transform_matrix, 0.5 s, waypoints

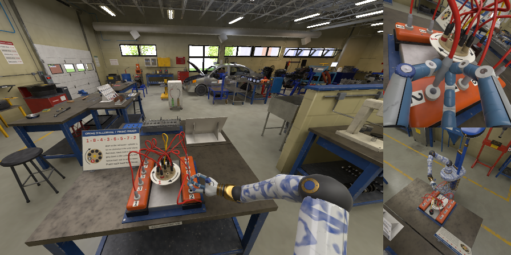R 501 298 163, 16 98 -14, 98 -17 -12, 9, tips 0 -18 146, 8 7 142, -3 8 141. Base. Camera 29 174 751, 86 22 -46, 25 -97 0
matrix: 0.144 0.977 0.158 0.501 0.114 -0.175 0.978 0.298 0.983 -0.123 -0.137 0.163; gripper: 0.009; thumb: 0.000 -0.018 0.146; index: 0.008 0.007 0.142; middle: -0.003 0.008 0.141
base: 0.000 0.000 0.000

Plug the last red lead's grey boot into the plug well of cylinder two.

matrix: 0.145 0.977 0.158 0.501 0.114 -0.175 0.978 0.298 0.983 -0.124 -0.137 0.163; gripper: 0.006; thumb: 0.000 0.007 0.132; index: -0.011 -0.008 0.127; middle: 0.011 -0.008 0.127
